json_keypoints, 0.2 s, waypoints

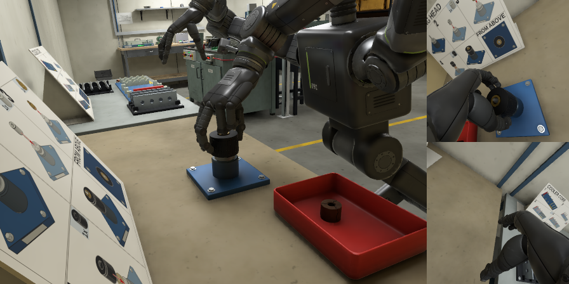R 470 -132 213, 0 0 -100, 100 0 0, 96, tips 15 -12 123, 21 106 124, 4 106 125, -13 107 122, -28 104 102. L 439 250 86, 0 0 -100, -88 -48 0, 65, tips 15 -7 124, 24 -87 125, 6 -87 125, -10 -40 66, -22 -39 59. Camera 545 820 295, -14 -93 -34, -98 17 -7
{"right": {"points": [470.0, -131.6, 333.4, 411.8, -131.8, 213.5, 527.8, -131.9, 213.3], "thumb": [15.0, -12.0, 123.1], "index": [21.1, 105.6, 124.2], "middle": [4.0, 106.3, 125.3], "ring": [-12.5, 106.7, 121.6], "little": [-28.2, 104.3, 102.2]}, "left": {"points": [438.7, 250.0, 205.7, 401.8, 229.9, 85.6, 476.1, 270.5, 85.8], "thumb": [15.1, -6.9, 124.2], "index": [23.8, -86.6, 125.2], "middle": [6.5, -86.6, 125.4], "ring": [-9.8, -40.0, 66.1], "little": [-21.6, -38.8, 59.4]}}

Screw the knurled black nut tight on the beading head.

{"right": {"points": [470.0, -132.4, 333.0, 411.8, -132.4, 213.1, 527.8, -132.5, 212.9]}, "left": {"points": [440.1, 248.8, 205.9, 442.4, 206.9, 85.8, 436.3, 291.3, 86.1], "thumb": [14.6, -6.5, 124.2], "index": [23.8, -86.5, 125.2], "middle": [6.5, -87.1, 125.5], "ring": [-9.9, -40.2, 65.1], "little": [-21.4, -38.8, 59.5]}}
